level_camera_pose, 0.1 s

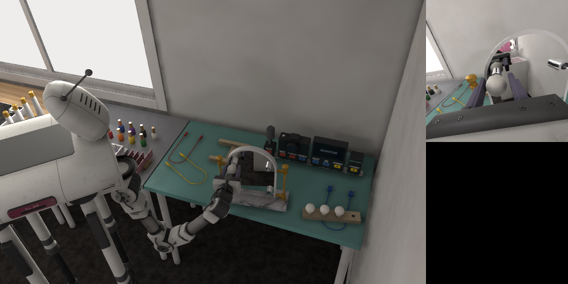R -5 1178 1179, 26 0 96, 96 -4 -26, 47. Base. Camera 1415, -5 66 75, 100 8 0
R499795545526500596596496474047 B500500500

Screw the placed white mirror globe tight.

R499795545526500596580444478047
